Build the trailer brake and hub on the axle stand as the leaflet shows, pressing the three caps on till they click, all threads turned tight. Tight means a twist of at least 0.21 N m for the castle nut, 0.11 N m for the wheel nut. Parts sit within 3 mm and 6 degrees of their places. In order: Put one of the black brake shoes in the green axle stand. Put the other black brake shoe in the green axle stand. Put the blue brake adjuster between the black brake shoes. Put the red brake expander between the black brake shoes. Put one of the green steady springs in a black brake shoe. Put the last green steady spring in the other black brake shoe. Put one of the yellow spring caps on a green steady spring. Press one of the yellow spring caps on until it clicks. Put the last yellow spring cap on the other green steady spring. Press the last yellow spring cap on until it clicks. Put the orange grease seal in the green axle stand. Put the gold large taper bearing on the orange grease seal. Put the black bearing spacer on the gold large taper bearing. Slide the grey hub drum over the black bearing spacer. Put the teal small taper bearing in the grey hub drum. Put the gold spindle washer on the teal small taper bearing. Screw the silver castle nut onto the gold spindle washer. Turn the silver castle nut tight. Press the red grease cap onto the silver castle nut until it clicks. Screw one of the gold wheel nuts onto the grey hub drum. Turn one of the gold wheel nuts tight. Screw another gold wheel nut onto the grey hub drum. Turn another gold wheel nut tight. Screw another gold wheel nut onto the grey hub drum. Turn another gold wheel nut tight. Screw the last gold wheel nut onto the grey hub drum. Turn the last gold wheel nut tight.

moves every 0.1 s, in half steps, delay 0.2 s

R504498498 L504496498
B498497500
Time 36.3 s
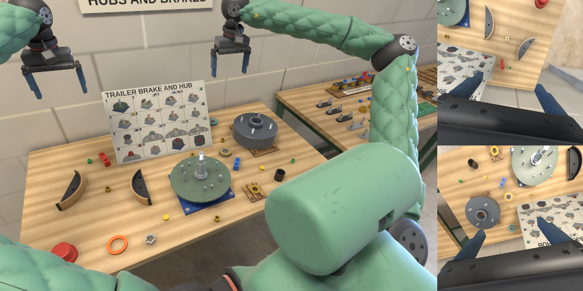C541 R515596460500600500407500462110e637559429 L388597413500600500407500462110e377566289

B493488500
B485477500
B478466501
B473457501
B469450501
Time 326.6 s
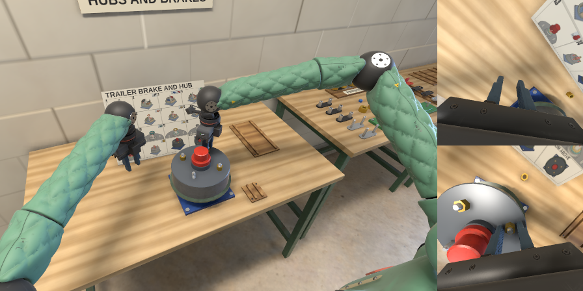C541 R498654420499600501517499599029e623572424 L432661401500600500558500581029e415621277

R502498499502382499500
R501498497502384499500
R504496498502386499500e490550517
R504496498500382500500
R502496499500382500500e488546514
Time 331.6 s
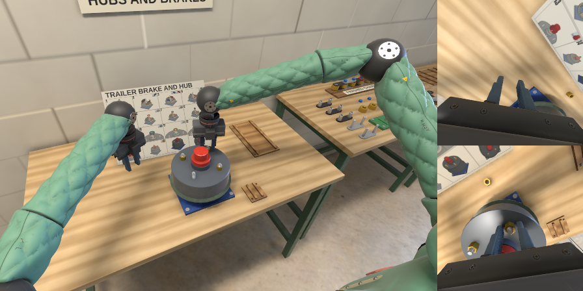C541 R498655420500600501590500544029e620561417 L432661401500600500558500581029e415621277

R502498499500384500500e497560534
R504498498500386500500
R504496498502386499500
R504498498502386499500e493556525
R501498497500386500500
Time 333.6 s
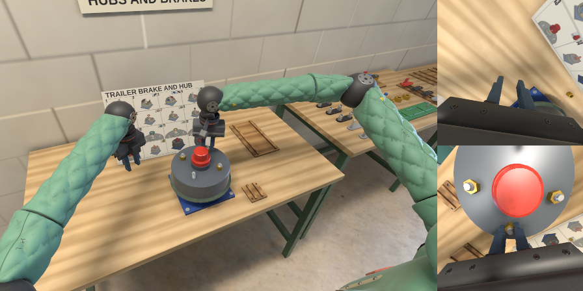C541 R498655420499600500400499497018e625591433 L432661401500600500558500581029e415622277

R502496499500566500500
R502496499500594500500
R502496499501606502500
R504496498499612503500e486476487
R504496498499614503500
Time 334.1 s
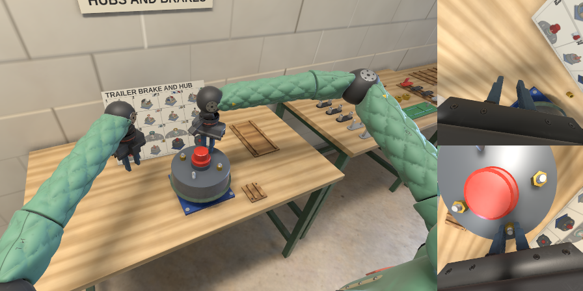C541 R498655420500600501417499556018e624585430 L432661401500600500558500581029e415621277

R504496498498614501500
R502496499500616500500e481470480
R502496499501612502500
R502496499501614502500
R504496498498616501500e476468475
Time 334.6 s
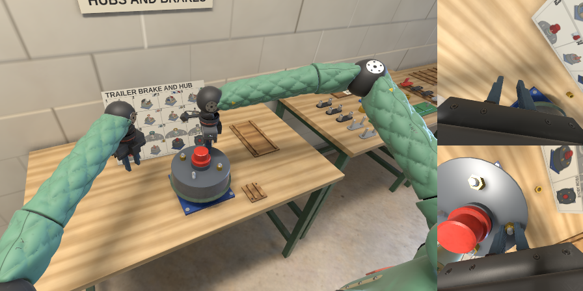C541 R498655420499600500507500600018e623575426 L432660401500600500558500581029e415621277

R504496498498616501500
R504496498500614500500
R504496498500614500500e474466470
R502496499498616501500
R502496499498612501500
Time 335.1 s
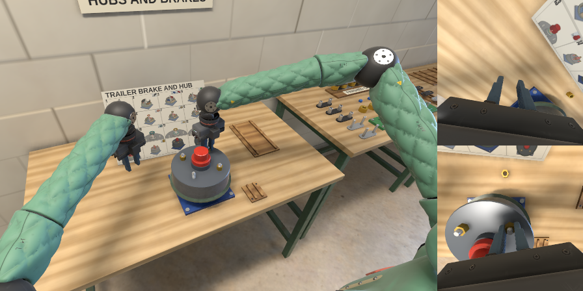C541 R498655420499600500590500543018e621563418 L432661401500600500558500581029e415621277

R504496498501616502500e467464460
R504498498501614502500
R504498498498612501500
R504498498498614501500e457466451
R504498498499614503500
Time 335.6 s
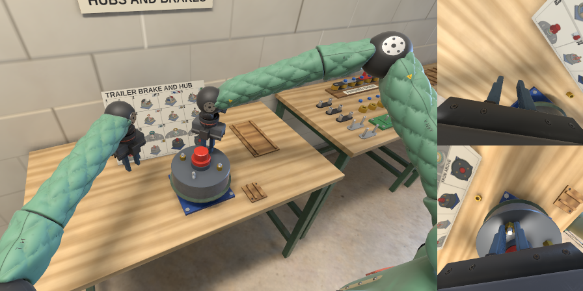C541 R498655420500600500583501444018e616550407 L432661401500600500558500581029e415622277

R502498499500610500500
R502496499500582500500
R502498499501466502500
R504498500501436502500
hold
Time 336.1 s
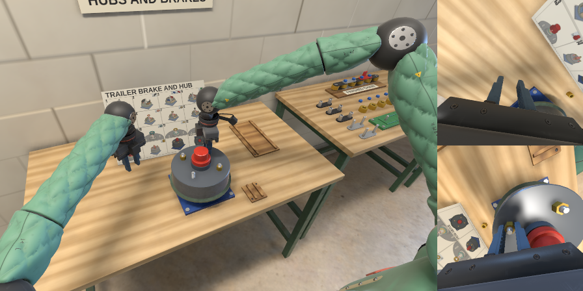C541 R498655420499600501539501408020e611543398 L432661401500600500558500581029e415622277

hold
hold
R503496497
hold
hold
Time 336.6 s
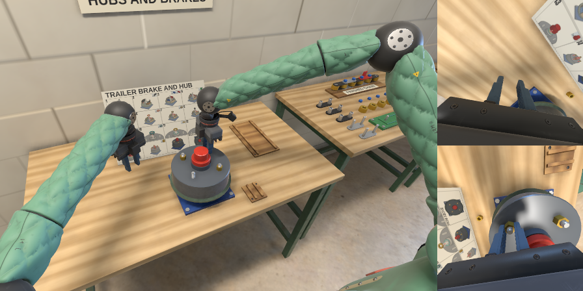C541 R498655420499600500551501414018e613545400 L432661401500600500558500581029e415621277

hold
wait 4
R504496498500500500511
hold
hold
hold
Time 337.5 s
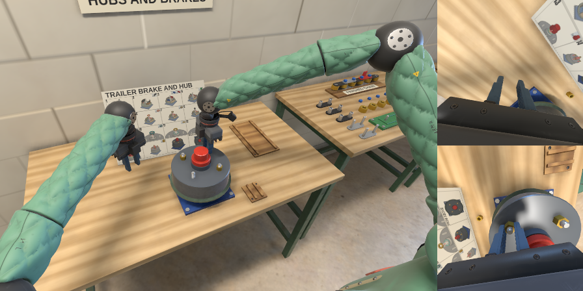C541 R498655420499600500551501414018e613544400 L432661401500600500558500581029e415621277

R502494499 L505496502500500500506
R502476499 L518500512500494500500
R503454501 L533502527500488500500
R503422503 L555504548500478500500
R510408502500498500540 L572506561500470500500
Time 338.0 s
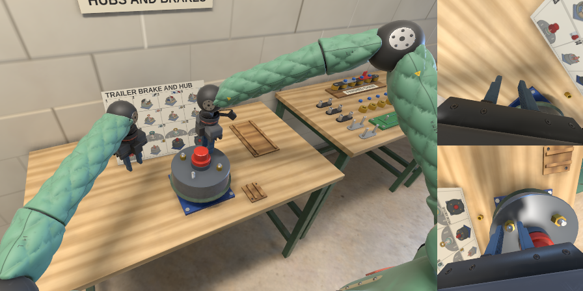C541 R498650420499600500551501414029e614543399 L435661404500600500555500584035e416621281

R542430506500490500540 L579508566501464502500e517494586
R574470510500482500540 L576508565501462502500
R593506514500476500540 L575508563500462500500
R596528515499472498525 L572512561500462500500
R596542515501468497500 L572514561500462500500e527504582
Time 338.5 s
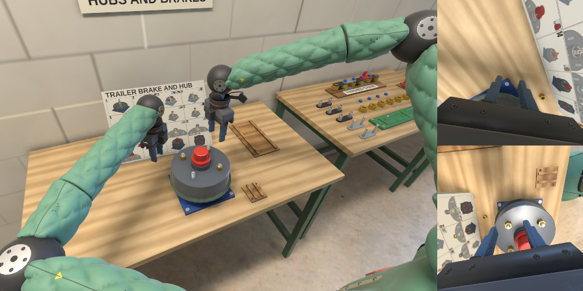C541 R510638422499600500560501420073e629537400 L454664421500600500526500597035e420620300

R593546514501468497500 L570514561500462500500e529504583
R591548513500470500500 L573516562500462500500e534502583
R586550513500472500500 L573522562502462499500
R573552512499476498500e538534534 L568526556502468499500
R554542509500482500500e520524531 L555528548500474500500
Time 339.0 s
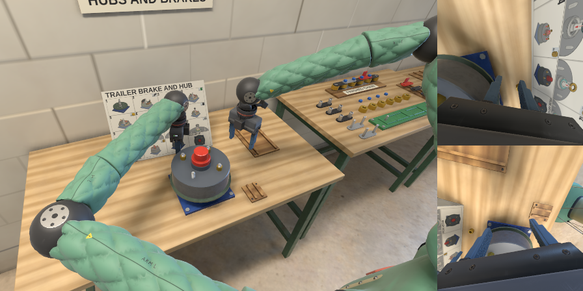C541 R534652426500600500580500440079e649542409 L473670438500600500491500600035e427620320

R532536504502488499500e510532533 L536528528500482500500
R518528501502492499500e506542534 L522524515501488502500
R506512499e501540532 L508510503
R504502498e501534528 L504502500
hold
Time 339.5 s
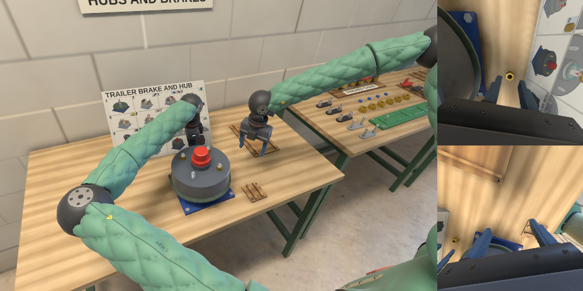C541 R542660428500600501586500449079e655547414 L481676445500600500476500597035e432622329

R504498498
hold
hold
L504508498500490500500
L506516499500480500500
L506520499500476500500
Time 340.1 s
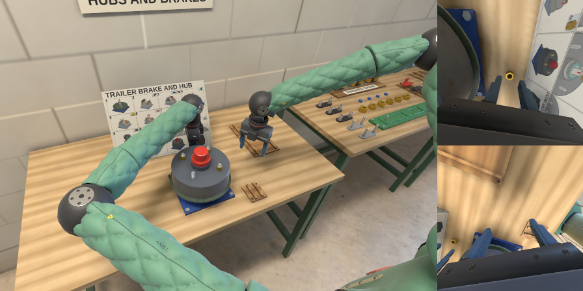C541 R542661428500600501586500449079e656549416 L481677445500600500475500597035e432622329

L504518500500480500500
L504524498500488500500
L504530498
L504526498
L502518499
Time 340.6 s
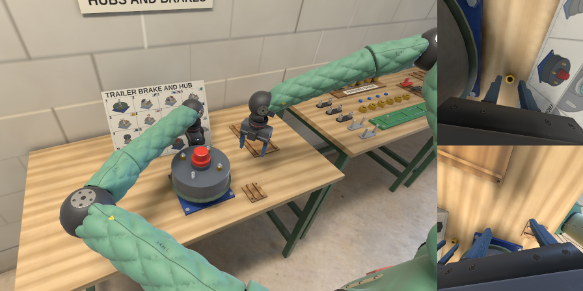C541 R542661428500600501586500449079e656549416 L482683445500600500460500592035e432626329

L502506499
L502502499500500500465
hold
hold
hold
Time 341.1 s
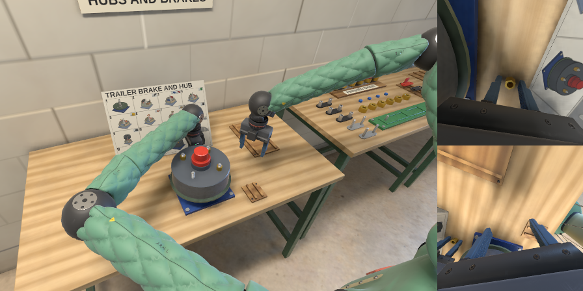C541 R542661428500600501586500449079e656549416 L482687445500600500460500592027e432627329

L504494498
L504482498
L502466499
L502444499
L503430497500494500500e505478507
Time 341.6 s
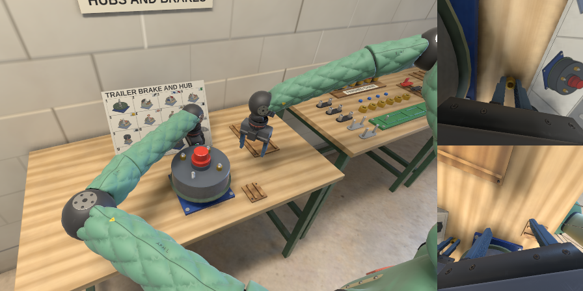C541 R542661428500600501586500449079e656549416 L482686445500600500460500592018e432626329

L504426494500472500500e503472503
L502434488500448500500e503474501
L503438486500434500500e501478497
L503446481500434500500e502484499
L504448479498434501500e501484497
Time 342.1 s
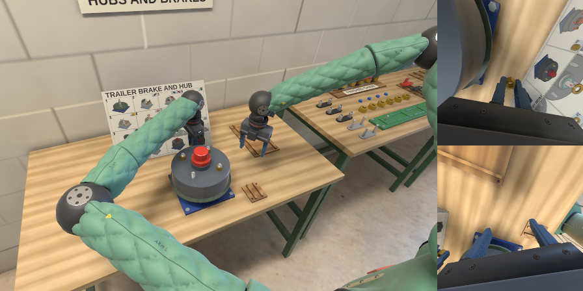C541 R542661428500600501586500449079e655548416 L482669444500600500438500578018e431618327

L505454476498434501500e500484496
L507452475500434500500e499482494
L505456472500434500500e498484490
L504454470500434500500e497482488
L505452465500434500500
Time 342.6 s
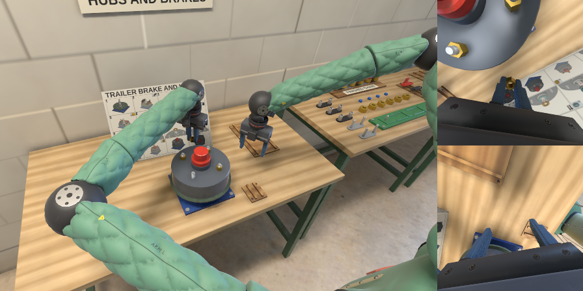C541 R542661428500600501586500449079e656549416 L482657438500600500404500529018e430612323

L506446454500442500500
L509440440498452501500
L508434423498470501500
L511436408e483480444
L510450398e478488433
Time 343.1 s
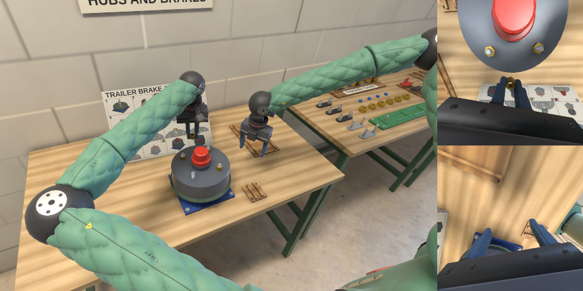C541 R542661428500600501586500449079e656549416 L483644426500600500403500478018e426606313

L514464390e476502428
L513490388e474514424
L512512390e476522423
L510534413e479528437
L508550438e485532454
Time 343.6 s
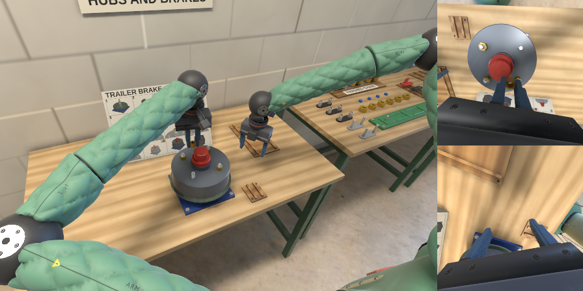C541 R542660428500600501586500449079e656549416 L486636398500600501403500475018e420606291

L505548467e490528476
L503534488e495520493
L504518498e500508504
Le500504504
L504498498
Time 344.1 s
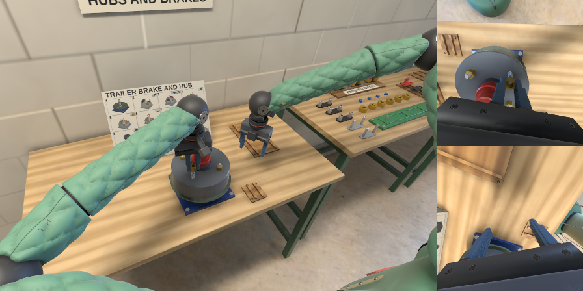C541 R542661428500600501586500449079e656549416 L486647387500600500403500476018e418610284

hold
hold
hold
L502498499
L503500497
L504502494
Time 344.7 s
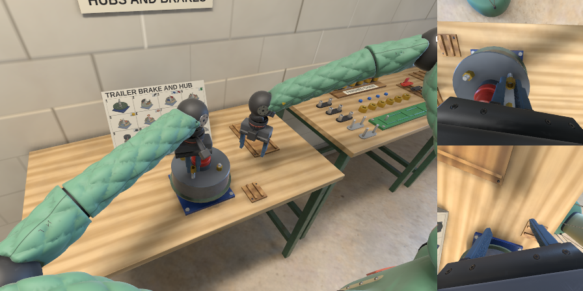C541 R542661428500600501586500449079e656549416 L487647387500600500403500476018e418610284

L503504497
L502506499
L502508499
L504508498
L504510498
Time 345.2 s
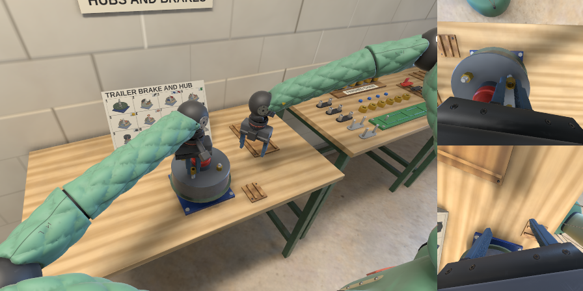C541 R542661428500600501586500449079e656549416 L487649387500600500403500476018e417611283

L504514498500500500500
L502498499
hold
hold
hold
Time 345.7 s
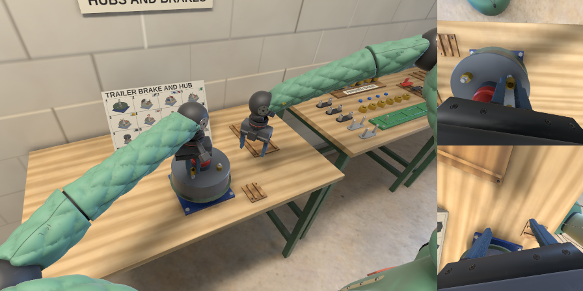C541 R542661428500600501586500449079e655549416 L486649387500600500403500476018e417612283

hold
hold
L506494498
L506494499
hold
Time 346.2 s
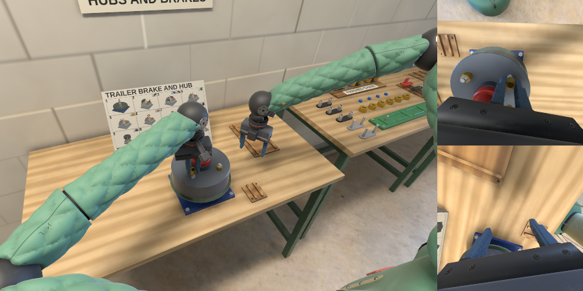C541 R542660428500600501586500449079e656549416 L487649387500600500403500476018e417611283

L504500500
L503506501
L502508499
L502514499
L502518499
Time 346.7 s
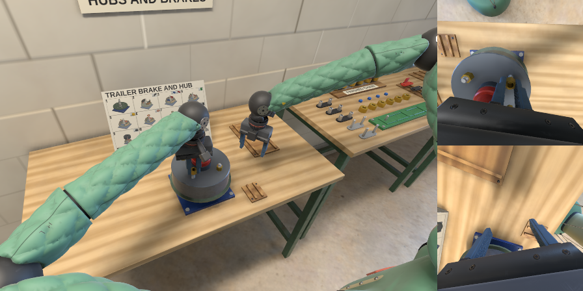C541 R542660428500600501586500449079e656549416 L487649387500600500403500476018e417611284

L502498499
hold
hold
hold
hold
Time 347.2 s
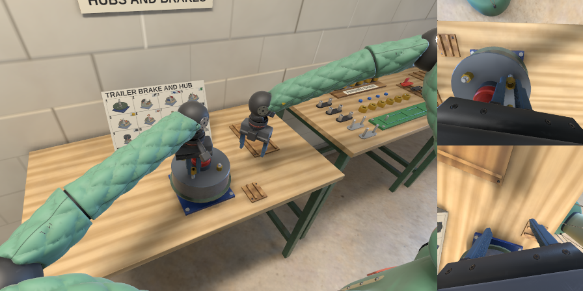C541 R542661428500600501586500449079e655549416 L487650387500600500403500476018e417612284

hold
hold
L503494501
hold
L503500501
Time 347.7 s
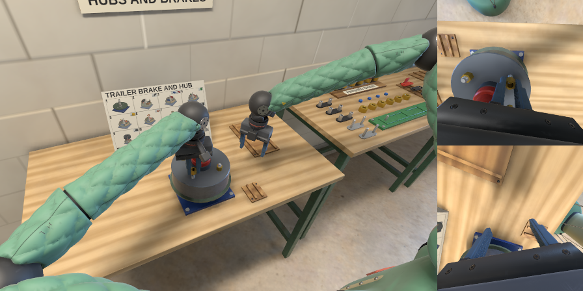C541 R542660428500600501586500449079e656549416 L487649387500600500403500476018e417612284

L502504499
L502508499
L502510499
L502508499
L504506498
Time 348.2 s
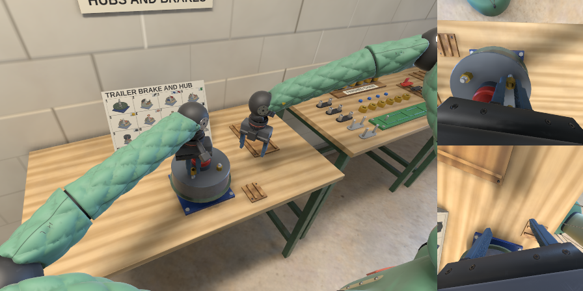C541 R542661428500600501586500449079e656549416 L487651387500600500403500476018e417613284

L504508498
L504508498
L504508498
L504506498
hold
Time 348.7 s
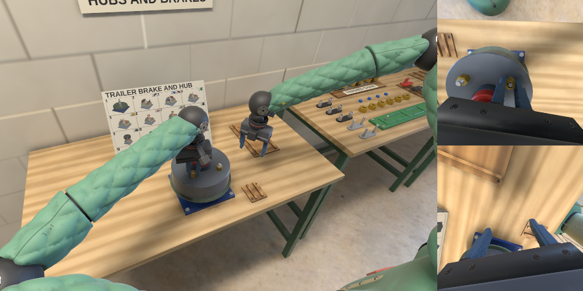C541 R542661428500600501586500449079e656549416 L487654387500600500403500476018e417614284

hold
L504500498500538500500
L504500498500578500500e501506506
L504500498500602500500
L504500498500610500500
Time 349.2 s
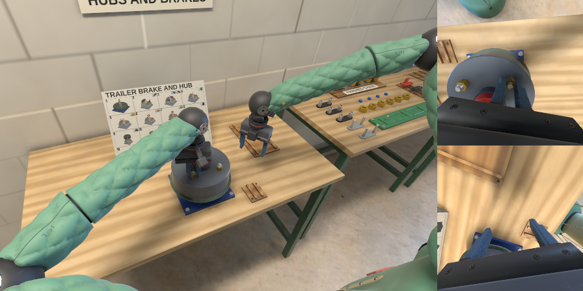C541 R542661428500600501586500449079e656549416 L487654387500600500400500502018e417614284

L504500498500612500500e499514509
L504500498500610500500
L506500498500612500500e499512507
L506500498500614500500
L504498498500612500500e499514507
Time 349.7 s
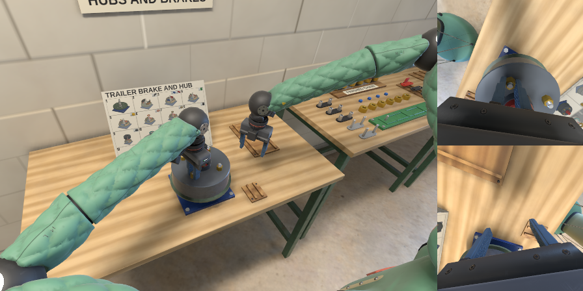C541 R542661428500600501586500449079e656549416 L487654387500600500448500585018e417616285

L504498498500614500500
L504498498500614500500e501508506
L504498498499614498500
L504498498499612498500
L504498498500612500500e501510506
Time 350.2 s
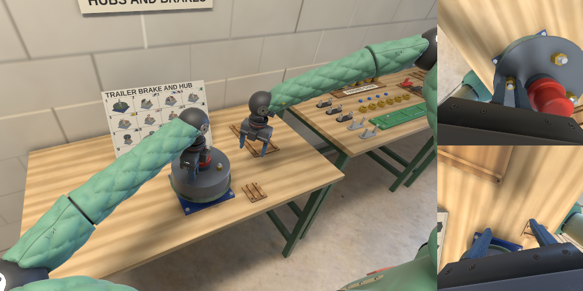C541 R542661428500600501586500449079e656549416 L487654387500600500555500584018e417619285

L504498498500610500500
L504498498499614498500
L504496498499610498500e499516507
L504496500500606500500
L504496500500598500500e502506510
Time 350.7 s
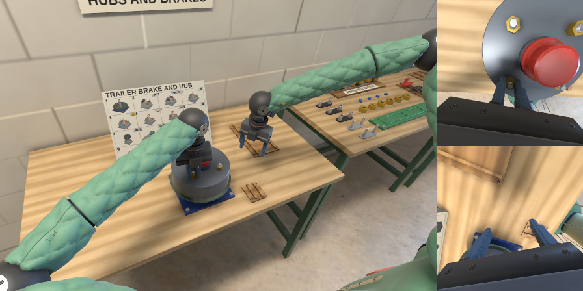C541 R542660428500600501586500449079e656549416 L487654387500600500600500507018e416621285

L504496500499574498500
L504496500500534500500
hold
hold
L504496500500458500511
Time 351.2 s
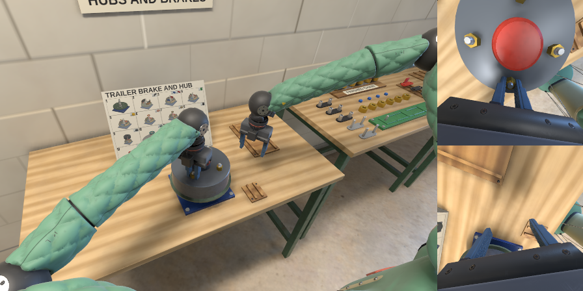C541 R542660428500600501586500449079e656549416 L487654387500600500590500457018e416622285

L507496501500416500500
L505496502500392500500e500496504
L505496502500390500500
L504496498500388500500e501492502
L503498497500386500500
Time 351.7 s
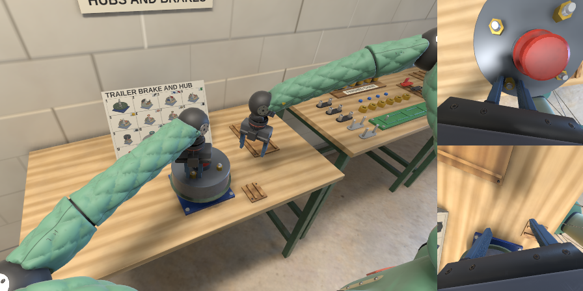C541 R542660428500600501586500449079e656549416 L487654387500600500597500523029e417621286

L501496497500386500500
L502496499500388500500e502492504
L502496499500388500500
L504496498500390500500
L504496498500388500500e502494506
